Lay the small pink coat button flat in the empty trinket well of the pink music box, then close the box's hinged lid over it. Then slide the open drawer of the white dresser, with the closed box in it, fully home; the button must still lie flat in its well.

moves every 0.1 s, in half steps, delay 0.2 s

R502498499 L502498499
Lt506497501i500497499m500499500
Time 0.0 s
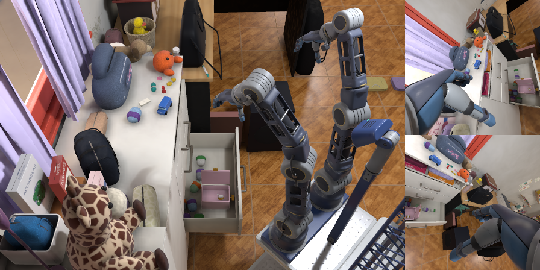C551 R592717523500600500432500573081t513490603i518589604m503590605r489590602e624741468 L517718455500600500568500427081t513510603i518411604m503411605r489410602e570741417

L501500497t531478501i501492497m500492499r500497499
R501500497 Lt549452489i503479488m500481496r499490496
Lt544430472i504473481m500470487r497477487
Lt512423460i504476481m500471483r496474483
Lt490444467i502486486m500483489r497483488
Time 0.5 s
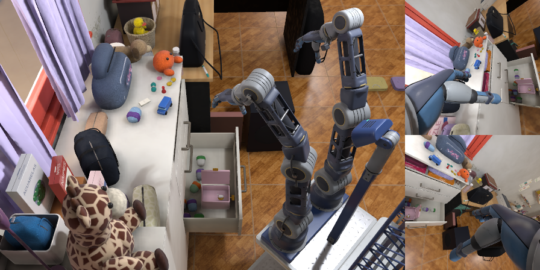C551 R592718523500600500432500573081t513490603i518589604m503590605r489590602e624741468 L517719455500600500568500427066t560471596i520393595m503392601r488400598e570741417

Lt482469482i501497497m500492493r498492493
Lt489491496i501500500r499496497
Lt495502505i501507507m500523514r500508506
Lt491509511i502516513m501570511r503549517
Lt485514514i501523516m501589478r506583494
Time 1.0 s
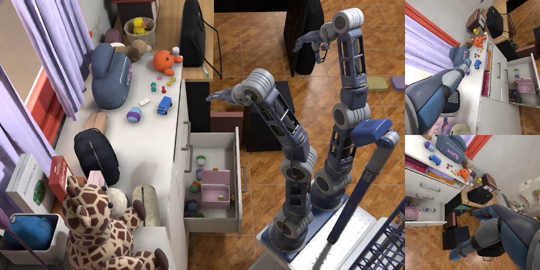C551 R592717523500600500432500573081t513490603i518589604m503590605r489590602e624741468 L517719455500600500568500427023t551416565i523382585m503378592r485382586e570741417

Lt480515510i501518511m501568454r506576460
Lt485510505r504541448
Lt491506502i500506502r501509465
Lt497502500i500503501
Lt499502501m500499495r500500497
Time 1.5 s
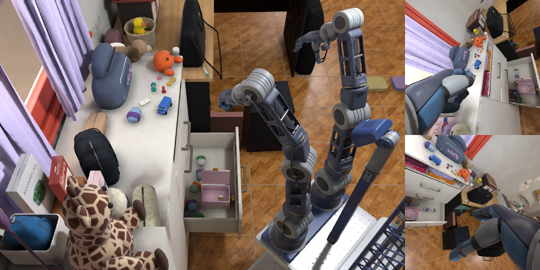C551 R592717523500600500432500573081t513490603i518589604m503590605r489590602e624741468 L517718455500600500568500427000t529432579i524406601m504467559r492469552e570741417

R502496499 L502496499t500502500
R502490499e500492500 L502490499e500492500
R502484499e502482496 L501484497e503482498
R501476497e502476496 L501476497e503476498
R501468497e500470500 L502468499e500470500
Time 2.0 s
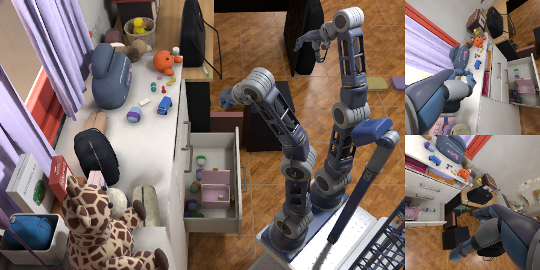C551 R592716523500600500432500573081t513490603i518589604m503590605r489590602e624739468 L517717455500600500568500427000t528435579i524408602m504466554r492469549e569739417

R501460497e500462500 L502460499e500462500
R502454499e498458504 L501454497e497458502
R502450499e493460515 L501450497e488460511
R499446498e486464529 L502446499e476464519
R502452499e493462515 L500452500e487462509
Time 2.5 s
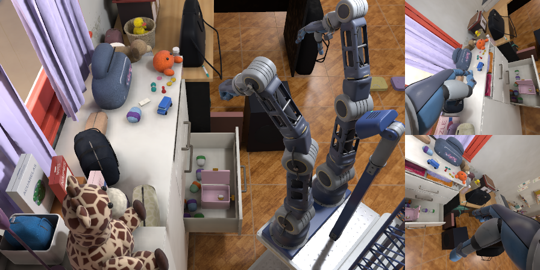C551 R592706523500600500432500573081t513490603i518589604m503590605r489590602e624731469 L517707455500600500568500427000t528435579i524408602m504466554r492469549e569731417

R502456499e499460506 L499456498e497460502
R502456496e501458502 L502456496e500458500
R502456499e500458500 L502458499e500458500
R501456497e500458500 L501456497e500458500
R501458497e503458493 L502458499e505458497
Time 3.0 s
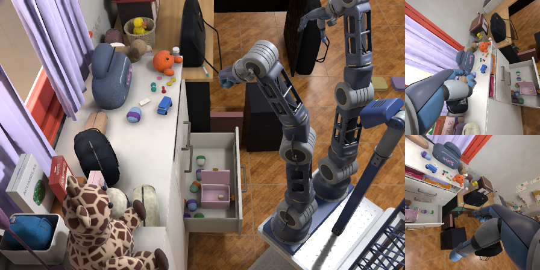C551 R592693523500600500432500573081t513490603i518589604m503590605r489590602e622720473 L516694455500600500568500427000t528435579i524408602m504466554r492469549e566720420

R502458499e502458496 L502458499e503458498
R501456497e498460504 L502454496e497460502
R502458499e498460501 L501458497e498460501
R501460497e502460496 L501460497e505458497
R502460496e503458493 L502460499e507458495
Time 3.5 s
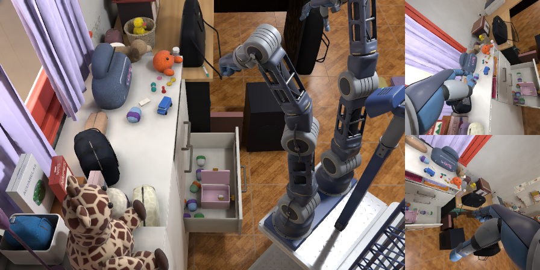C551 R592681523500600500432500573081t513490603i518589604m503590605r489590602e622707473 L516682455500600500568500427000t528435579i524408602m504466554r492469549e566707420

R503456498e499460503 L502456499e498460501
R502456499e500460500 L501458497e500458500
R502456499e499458503 L501458497e498458501
R501458497e501458497 L503458498e503458498
R502458499e500460500 L502458499e498460501
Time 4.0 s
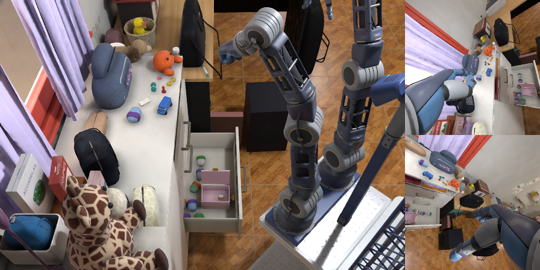C551 R592669523500600500432500573081t513490603i518589604m503590605r489590602e622695473 L517670455500600500568500427000t528435579i524408602m504466554r492469549e566695420

R502458496e502458496 L501458497e502460499
R501458497e502458496 L501458497e502458499
R501458497e501458497 L502458496e503458498
R502458499e499460498 L502458499e502460499
R502456499e498460504 L502456499e497460502
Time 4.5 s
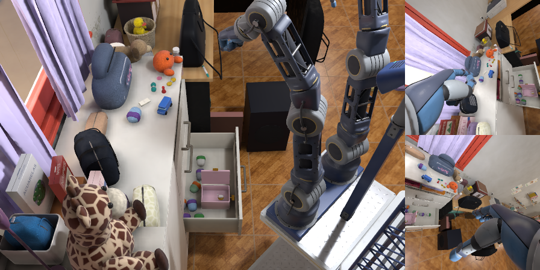C551 R592658523500600500432500573081t513490603i518589604m503590605r489590602e623684472 L517659455500600500568500427000t528435579i524408602m504466554r492469549e566684419

R501456497e499460506 L501456497e497460502
R502458499e500460500 L501458497e498460501
R503460498e503458493 L502460499e505458497
R502458496e501458497 L502458499e502458499
R502458496e501458497 L502458496e502458499
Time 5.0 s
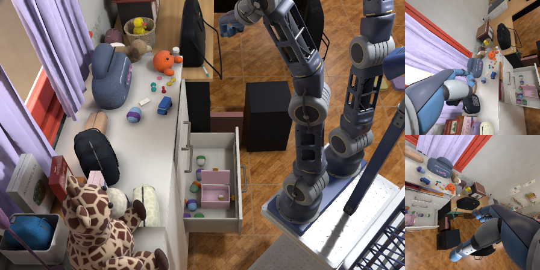C551 R592648523500600500432500573081t513490603i518589604m503590605r489590602e622675473 L516649455500600500568500427000t528435579i524408602m504466554r492469549e566675420

R499460498e503458493 L501462497e507458495
R501466497e511456480 L503466498e518456488
R502472499e512460475 L501472497e520460484
R503480498e507474485 L502480496e510474490
R501488497e501488497 L501488497e502488499
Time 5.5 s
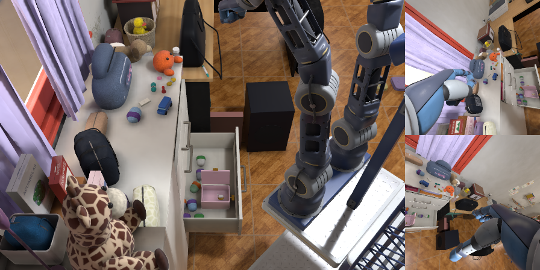C551 R592637523500600500432500573081t513490603i518589604m503590605r489590602e624661469 L517638455500600500568500427000t528435579i524408602m504466554r492469549e569661417

hold
hold
R503498498
hold
hold
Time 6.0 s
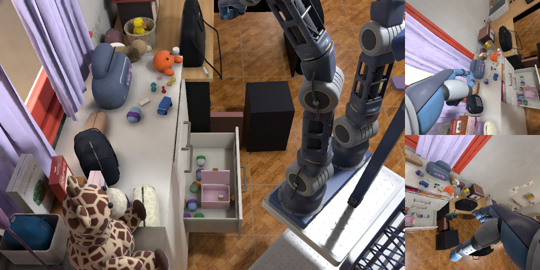C551 R592636523500600500432500573081t513490603i518589604m503590605r489590602e625659468 L516637455500600500568500427000t528435579i524408602m504466554r492469549e570659417

L496510508
L489524520499502503500
L481540532497506507500
L472556544496508508500
L465568555496508508500
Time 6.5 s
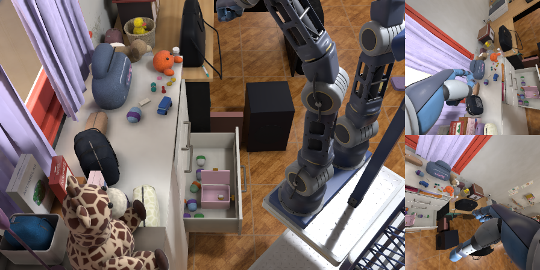C551 R592636523500600500432500573081t513490603i518589604m503590605r489590602e625659468 L514641458499600500567500426000t528435579i524408602m504466554r492469549e572659415

L463574559497508509500
L462576561497508509500
L462576561497508509500
L460576562497508509500
L460576562497508509500
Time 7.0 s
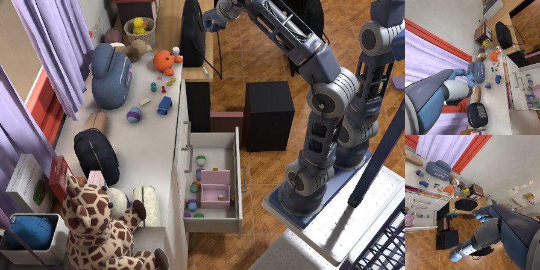C551 R592636523500600500432500573081t513490603i518589604m503590605r489590602e624659468 L504661474491599495561502421000t528435579i524408602m504466554r492469549e575659412

L460576562496508508500
L462576561496510508500
L462576561497510509500
L462576561497508509500
L463576562497508509500
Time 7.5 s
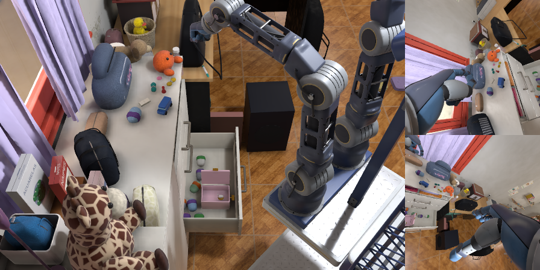C551 R592636523500600500432500573081t513490603i518589604m503590605r489590602e624659468 L492682491483598492554503416000t528435579i524408602m504466554r492469549e571659420

L463576562497508509500
L462576561497508509500
L462576561497510509500
L460576562497510509500
L459576560497508509500
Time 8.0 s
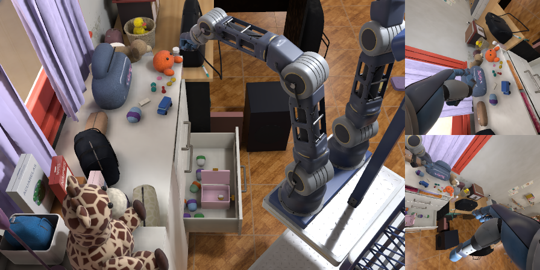C551 R592636523500600500432500573081t513490603i518589604m503590605r489590602e624659468 L479706510473596490546504411000t528435579i524408602m504466554r492469549e561664436

L462576561496508508500
L462576561496508508500
L462576561497508509500
L462576561497510509500
L462576561497510509500
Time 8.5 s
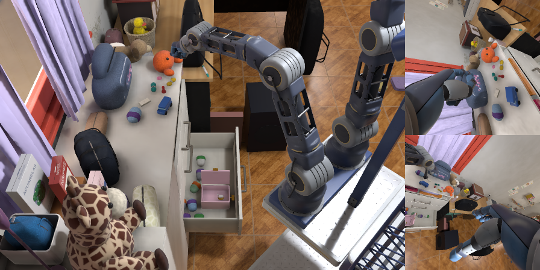C551 R592636523500600500432500573081t513490603i518589604m503590605r489590602e624659468 L467728528465593488539503408000t528435579i524408602m504466554r492469549e549673452

L462576561497508509500
L462576561498508508500
L462576561498508508500
L463572555498506508500
L468568552497506507500
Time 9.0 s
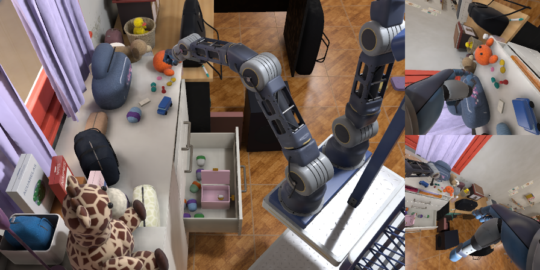C551 R592636523500600500432500573081t513490603i518589604m503590605r489590602e625659468 L455749545457589488531502405000t528435579i524408602m504466554r492469549e537691468

L470560545
L472556541499502503500
L476552539
L478550535501502502500
L481538525
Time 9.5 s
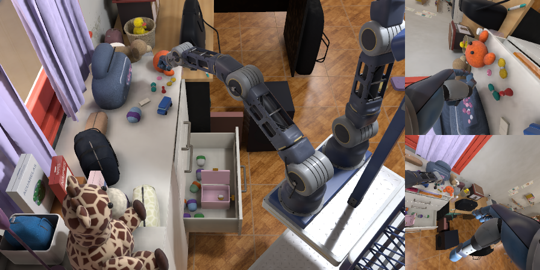C551 R592636523500600500432500573081t513490603i518589604m503590605r489590602e625659468 L447766558454588488528501404000t528435579i524408602m504466554r492469549e528713478

L487526516
L494510509
L498502501
hold
hold
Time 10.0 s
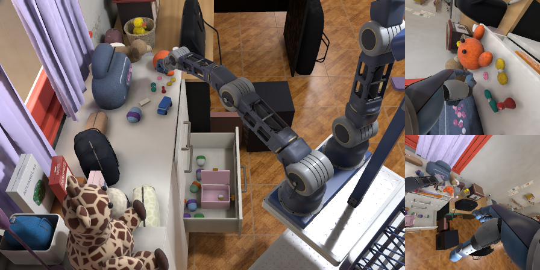C551 R592636523500600500432500573081t513490603i518589604m503590605r489590602e625659468 L444773562453588488528502404000t528435579i524408602m504466554r492469549e524726481

hold
hold
L503494498
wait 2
L501498497
hold
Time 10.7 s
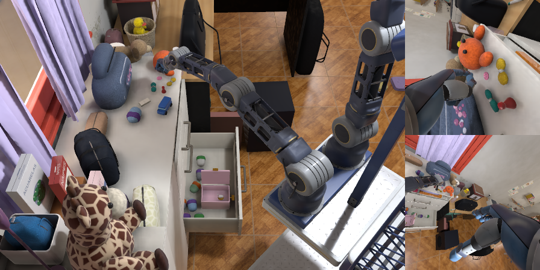C551 R592636523500600500432500573081t513490603i518589604m503590605r489590602e625659468 L444772562453588488528502404000t528435579i524408602m504466554r492469549e524725481

hold
L496510498
L493524497499500503500
L491534497
L492536498
L493530497
L499524498498500501500
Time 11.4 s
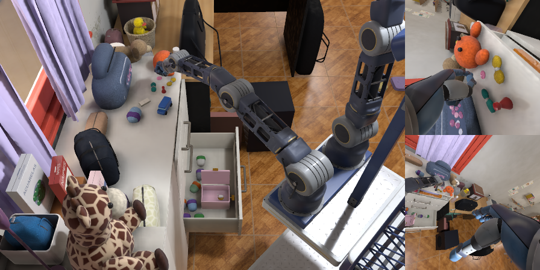C551 R592636523500600500432500573081t513490603i518589604m503590605r489590602e625659468 L442778562452587488528502404000t528435579i524408602m504466554r492469549e523730481

L499518498
L502516499
L508506490500494500500
L515500483496488498500
L517498479493484497500
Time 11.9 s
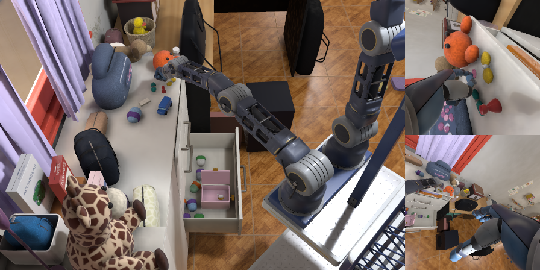C551 R592636523500600500432500573081t513490603i518589604m503590605r489590602e625659468 L441784562452587487528502404000t528435579i523407601m504466554r492469549e523731482

L517498476493484497500i501502501
L517496476493484497500
L517496476493482497500i502504502
L517496476493482497500
L517496476492482496500i501505502
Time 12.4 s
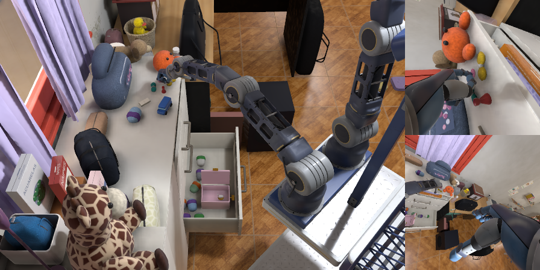C551 R592636523500600500432500573081t513490603i518589604m503590605r489590602e625659468 L446784556456587476542496409000t528435579i523405601m504466554r492469549e530724485

L517496476492482496500i501504501
L517498476493482497500
L517498479493484497500i501504501
L514496481493488497500i501504501
L508486487496494498500
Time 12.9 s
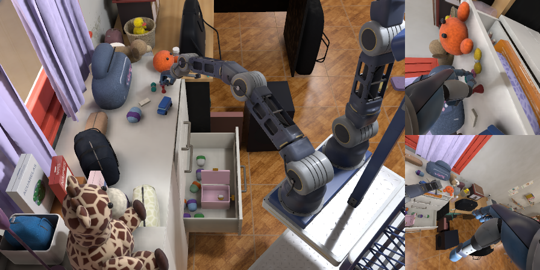C551 R592636523500600500432500573081t513490603i518589604m503590605r489590602e625659468 L450783550464586465556491418000t528435579i524407602m504466554r492469549e536720487

L503472493499496498500
L498458501503496498500i500499500
L497454507509494496500i499498500
L494466512517488493500i499498499
L491482516524482489500
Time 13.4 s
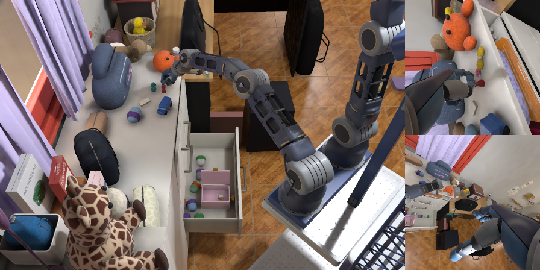C551 R592636523500600500432500573081t513490603i518589604m503590605r489590602e625659468 L452778549467587462561489421000t528435579i525410603m504466554r492469549e536718487

L490490517525482487500i500499500
L491490516526482489500i500499500
L491492516528480488500
L491492518528480488500
L490492517526480489500
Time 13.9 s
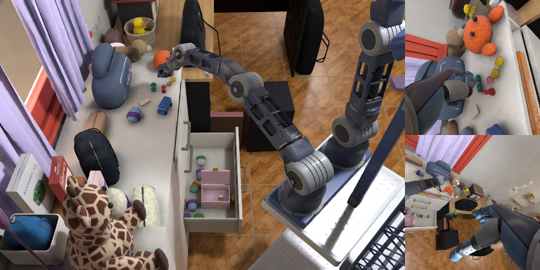C551 R592636523500600500432500573081t513490603i518589604m503590605r489590602e625659468 L450773553480595478571498430000t528435579i524408602m504466554r492469549e531721485

L491494516526482489500
L493494515523484491500
L494494509517488493500
L498496504509494496500
L500498500504498499500
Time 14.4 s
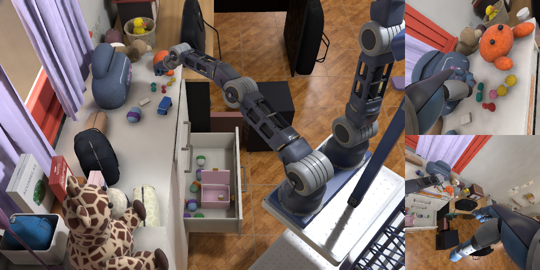C551 R592636523500600500432500573081t513490603i518589604m503590605r489590602e625659468 L447771559492600499583506444000t528435579i524408602m504466554r492469549e526726483

hold
hold
hold
Lt499505507i498500500
Lt497525521i495501501m500500503r500499501
Lt492549527i492502502m501499506r500499503
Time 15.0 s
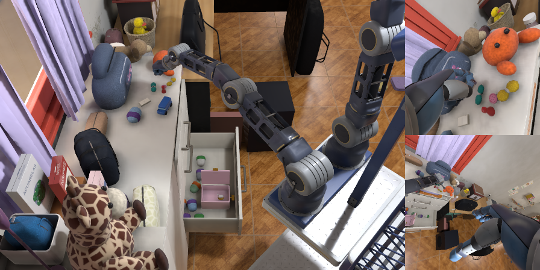C551 R592636523500600500432500573081t513490603i518589604m503590605r489590602e625659468 L447771560494600504585507447000t528435579i524408602m504466554r492469549e526726483

Lt489560520i491503502m501499506r500498505
Lt489548508r500498505
Lt491535497m500498504
Lt495519496
Lt497511497
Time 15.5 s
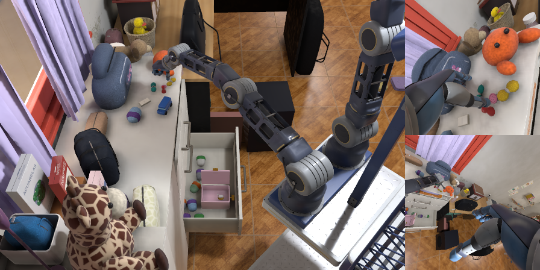C551 R592636523500600500432500573081t513490603i518589604m503590605r489590602e625659468 L447771560494600504585507447045t517496607i514411604m505465560r492466554e526726483

hold
Lt499500500i499501500
Lt500492499i499509499
Lt500486495i499512494
Lt500486490i500512490
Lt500488487i501510487
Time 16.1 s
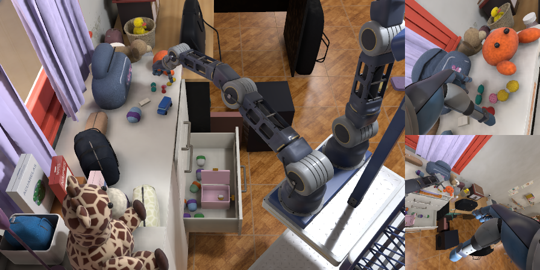C551 R592636523500600500432500573081t513490603i518589604m503590605r489590602e625659468 L447771560494600504585507447052t513505604i512418605m505464563r492466555e526726483

Lt500489491i501510492
Lt499497499i500502500
Lt500490498i501509498m500500498r500500498
Lt500496499i500501499m500499500r500501500
Lt501490496i501506497m500500499r500500499
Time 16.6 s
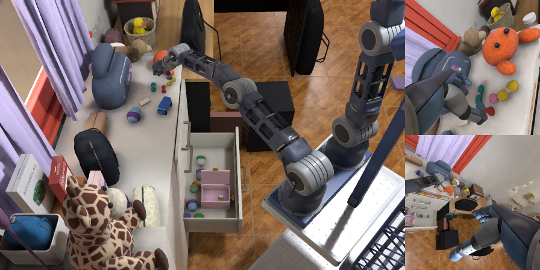C551 R592636523500600500432500573081t513490603i518589604m503590605r489590602e625659468 L447771560494600504585507447029t513489593i513432594m505464562r492466555e526726483

Lt501500499i500500499m500500501r500500501
L502506499
L500520500500498500500
L500536500500496500500
L497544499500496500500
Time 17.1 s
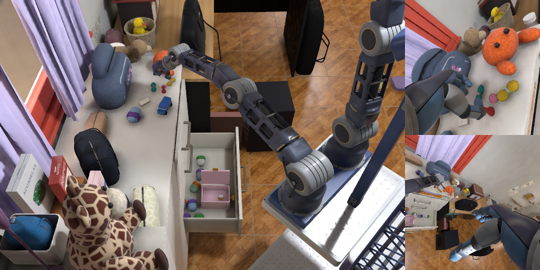C551 R592636523500600500432500573081t513490603i518589604m503590605r489590602e625659468 L447773560494600504585507447021t514484591i514437591m505463562r492466555e526727483

L497544499
L497540499500498500500
L500532500
L502526499
L502518499
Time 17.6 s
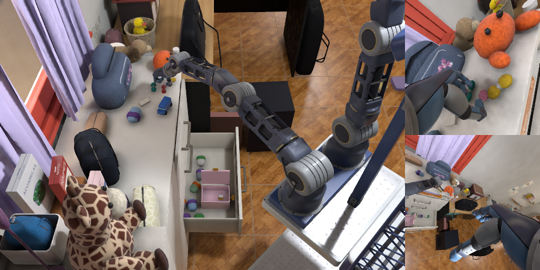C551 R592636523500600500432500573081t513490603i518589604m503590605r489590602e625659468 L446784561494600503586507450022t514485591i514437591m505463562r492466555e525733484

L502518499
L501512497
hold
L501502497
hold
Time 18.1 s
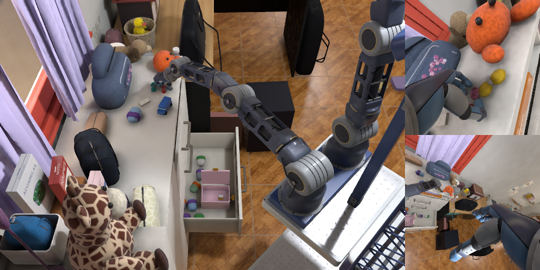C551 R592636523500600500432500573081t513490603i518589604m503590605r489590602e625659468 L446789561494600503586507450022t514484590i514437591m505463562r492466555e525735485

L501502497500498500500
Lt500495500i500505500
hold
hold
Li500505500
hold
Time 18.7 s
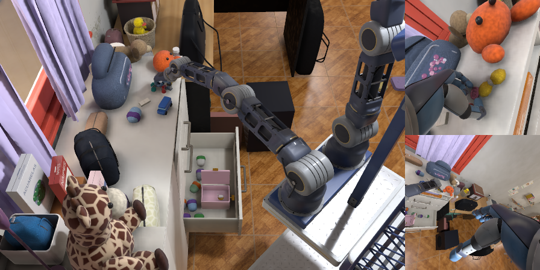C551 R592636523500600500432500573081t513490603i518589604m503590605r489590602e625659468 L446789561494600503587507450016t514481590i514441591m505463562r492466555e525735485

Lt501498501i501505501
Lt500503501i501505501
Lt500501501i500501500
Lt501491497i501508495m500500498r500500499
Lt502482493i503515490m500500497r500500497
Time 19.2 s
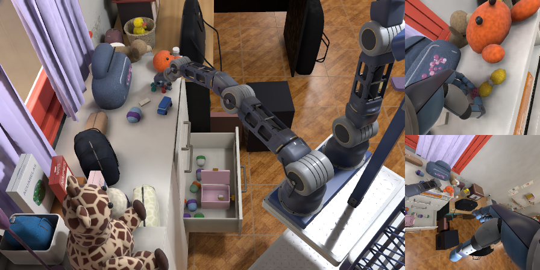C551 R592636523500600500432500573081t513490603i518589604m503590605r489590602e625659468 L446789561494600503587507450013t514481590i515446592m505463562r492466555e525735485

L501498497t503478491i504518488
L501492497m500500497
L501484497t503477489i504520488m500500497r500500498
L502476499t503477487r500500498
L502470499m500500497r500500498
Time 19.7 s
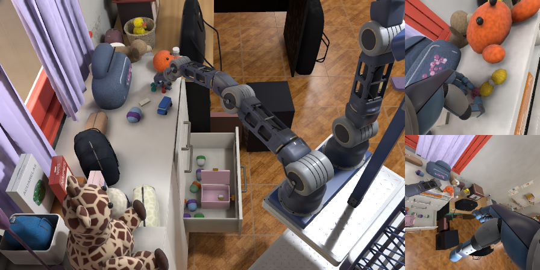C551 R592636523500600500432500573081t513490603i518589604m503590605r489590602e625659468 L446788561494600503587507451011t514479592i515447591m505463558r492466552e525735485

L501470497
L501472497m500500498r500500498
Lm500500498
L502492499
Lt504478486m500499498r500499498
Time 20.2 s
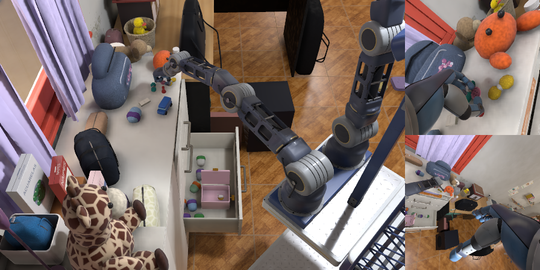C551 R592636523500600500432500573081t513490603i518589604m503590605r489590602e625659468 L446781561494600503587507451011t513478592i516446592m505463555r492466550e525733484

hold
L502494496
L507482493
L514470488500502500500r500499499
L524462479
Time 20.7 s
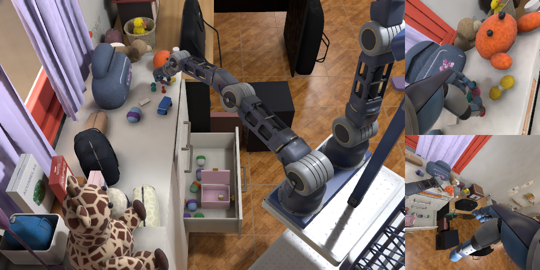C551 R592636523500600500432500573081t513490603i518589604m503590605r489590602e625659468 L446780560494600503587507451011t513478592i516446592m505462553r492465547e526730484

L535460466498504497500
L554468451497508495500
L565480439495510493500
L576488433495512493500
L575496429497512495500
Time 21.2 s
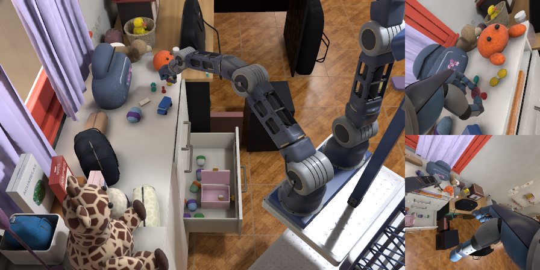C551 R592636523500600500432500573081t513490603i518589604m503590605r489590602e625659468 L456772552496600502584504446011t513478592i516446592m505462553r492464546e534710481

L578500429498512497500
L577504428498512497500
L577506428499512498500
L577508428499512498500
L578512429499512498500
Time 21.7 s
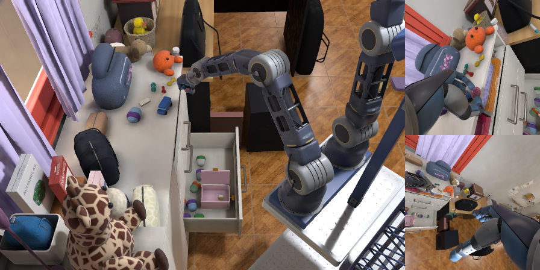C551 R592636523500600500432500573081t513490603i518589604m503590605r489590602e624659468 L479772532499600501577501436011t513478592i515446592m505462553r492464546e548682465

L574520432499512498500
L568536436499512498500
L556556444500510500500t505478485i504520488
L539576458500508500500
L525590473499506498500
